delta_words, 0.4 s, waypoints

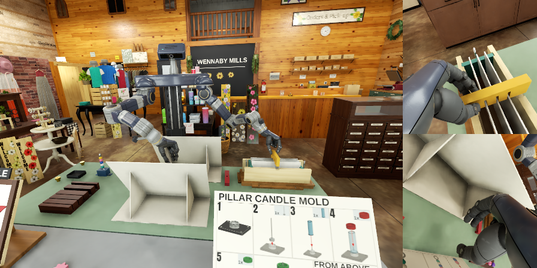R -165 411 868, 32 94 -14, 39 0 92, 38, tips 15 20 125, 24 73 126, 6 73 125, -10 40 66, -21 39 59. L 406 441 1001, -4 92 -39, -100 -1 8, 12, tips 15 -33 125, 24 -59 126, 7 -60 125, -10 -43 56, -22 -42 51. Base. Camera 1446, -1 30 95, 100 3 0

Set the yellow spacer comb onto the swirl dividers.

R right 0 tipaway 0 close 1t500500500i500500500r500500500l500500500 L left 1 down 18 close 12t503488496i499507498m499505498r500501500l501501501 B500500500
